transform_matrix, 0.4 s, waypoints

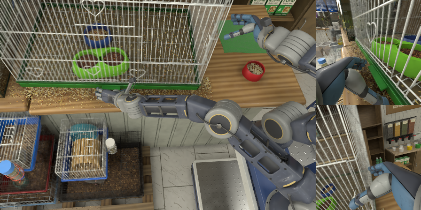R 403 -388 401, 78 -39 -49, -45 -89 -1, 81, tips 13 -10 103, 18 89 104, 3 90 105, -11 90 102. L 809 -402 32, -4 -72 -69, -100 6 0, 81, tips 13 16 100, 17 -96 100, 3 -96 102, -11 -95 100. Camera 722 189 933, -11 -49 -87, -99 8 8
right matrix: 0.437 -0.452 0.778 0.403 -0.233 -0.892 -0.388 -0.388 0.869 -0.012 -0.495 0.401; gripper: 0.081; thumb: 0.013 -0.010 0.103; index: 0.018 0.089 0.104; middle: 0.003 0.090 0.105; ring: -0.011 0.090 0.102
left matrix: -0.042 -0.998 -0.041 0.809 -0.690 0.059 -0.721 -0.402 0.723 -0.002 -0.691 0.032; gripper: 0.081; thumb: 0.013 0.016 0.100; index: 0.017 -0.096 0.100; middle: 0.003 -0.096 0.102; ring: -0.011 -0.095 0.100

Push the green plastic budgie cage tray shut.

right matrix: 0.435 -0.452 0.778 0.404 -0.233 -0.892 -0.388 -0.388 0.870 -0.012 -0.494 0.401
left matrix: -0.042 -0.998 -0.043 0.812 -0.690 0.060 -0.721 -0.354 0.723 -0.001 -0.691 0.058; thumb: 0.013 0.017 0.100; index: 0.017 -0.095 0.101; middle: 0.003 -0.095 0.102; ring: -0.010 -0.095 0.099
